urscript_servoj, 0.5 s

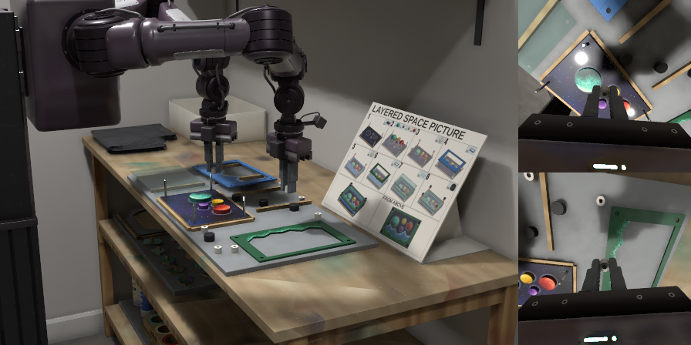R joints 96 32 -112 92 -71 4 -42, 502 -149 113, 0 0 -100, 21 -98 0, 14. L joints 101 26 -116 110 -66 1 38, 410 82 112, 0 0 -100, 71 -71 0, 15. Torso joints 786. Base. Camera -229 -1536 609, 41 87 -28, 90 -43 0
servoj([1.6760, 0.5542, -1.9462, 1.6085, -1.2456, 0.0737, -0.7273]) # right
rq_move(223) # right
servoj([1.7592, 0.4453, -2.0305, 1.9237, -1.1593, 0.0251, 0.6590]) # left
rq_move(221) # left
set_torso([0.786])
set_base([0.000, 0.000, 0.0000])

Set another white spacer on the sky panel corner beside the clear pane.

servoj([1.6976, 0.4317, -1.9593, 1.7894, -1.2181, 0.0370, -0.3859]) # right
rq_move(255) # right
servoj([1.7842, 0.6824, -2.0938, 2.2947, -1.1750, -0.1221, 0.7659]) # left
rq_move(255) # left
